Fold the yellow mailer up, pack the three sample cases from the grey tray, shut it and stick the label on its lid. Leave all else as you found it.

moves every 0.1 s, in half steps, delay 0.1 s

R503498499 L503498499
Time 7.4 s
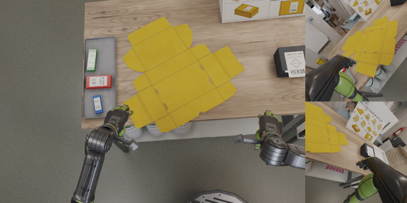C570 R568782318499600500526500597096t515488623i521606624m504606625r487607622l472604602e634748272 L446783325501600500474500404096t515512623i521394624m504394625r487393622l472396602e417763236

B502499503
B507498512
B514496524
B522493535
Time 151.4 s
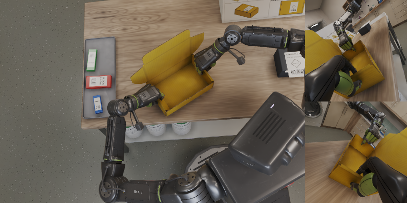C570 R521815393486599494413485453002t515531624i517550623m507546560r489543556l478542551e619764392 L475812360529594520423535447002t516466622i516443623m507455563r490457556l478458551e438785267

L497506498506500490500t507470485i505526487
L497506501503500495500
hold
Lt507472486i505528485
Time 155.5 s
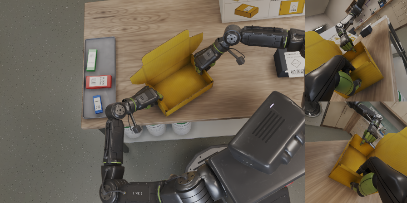C570 R521815393486599495413485453001t515532624i517551624m506546561r489543556l478542551e619764392 L474814360531592522424538447002t516464622i516440625m507454563r490457556l478458551e438785265

L501506498495500504500t504473488i506531483m500501499
L503508499491500511500t503478491i505527486l500500499
L504512500488500516500t503481493i505525489
L503516499488500516500t503484494i504522490
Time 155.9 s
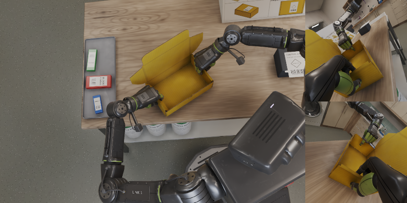C570 R521815393486599495413485453001t515532624i517551624m506546561r489543556l478542551e619764392 L474814360524596518421529446002t516464622i515440625m507454562r490457556l478458551e437783267

L504518498t502485495i504521491
L502522497t502487496i502520492
L503526495496502500500t499486495i499518492
L503530495t500487496
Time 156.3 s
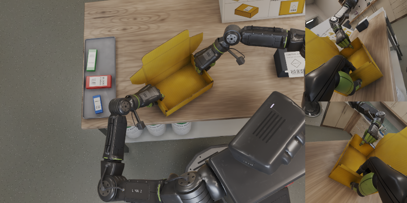C570 R521815393486599495413485453001t515532624i517551624m506546561r489543556l478542551e618764392 L474814360520597515420525445002t517464622i516440625m507454561r490457556l478458550e437783269

L500532496i502517493
L500536496
Lt500488496
Li503516494
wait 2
L500532496t501478491i504525488m500501503l501500501
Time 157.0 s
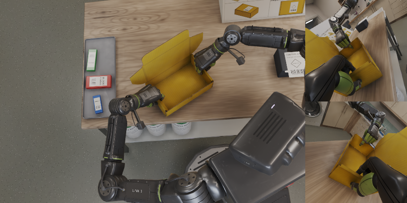C570 R521815393486599495413485453001t515532624i517551624m506546561r489543556l478542551e618764392 L474814360520597516420525445002t517464622i516440624m507454560r490457556l478458550e437783269

L500528496497500498500t503471486i506532482
L500524496t503470486i506533482
L502522497499500497500t503470485i506534481m500501502
L502518497t503470485
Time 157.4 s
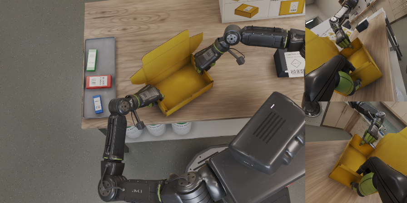C570 R521815393486599495413485453001t515532624i517551624m506546561r489543556l478542551e618764392 L474814360521596516421526445001t517463622i516441624m507454561r490457556l478458551e437783268

L502514497
L502510497499500497500
L502508497
hold
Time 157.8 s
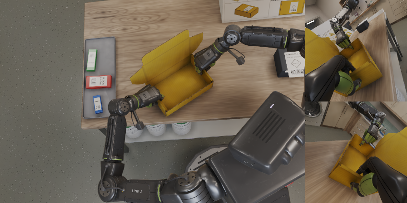C570 R521815393486599495413485453001t515532624i517551624m506546561r489543556l478542551e619764392 L474814360522596516421527445001t516463622i516441624m507454562r490457556l478458551e437783268

L501506498
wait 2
R504514498497496501500t501510497i501493497m500500501
R507510497495494501500t500501500i500499500
R508508495495494501500t500498500i500502500
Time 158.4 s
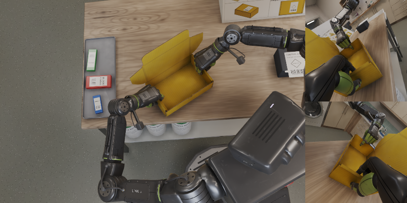C570 R521815393485599493414484451003t515532624i517552624m506547561r489543556l478542551e618764392 L474814360522596516421527445001t516463622i516441624m507454562r490457556l478458551e437783268

R509504496495494501500t500496500i500504500
R511496497497494501500t500495500i499508500m500500502r500499502l500499501
R510488499t500497500i498511501m500498505r500500504l501497503
R507480500t500501500m500498508r500499504l500499503 L502506497501500498500
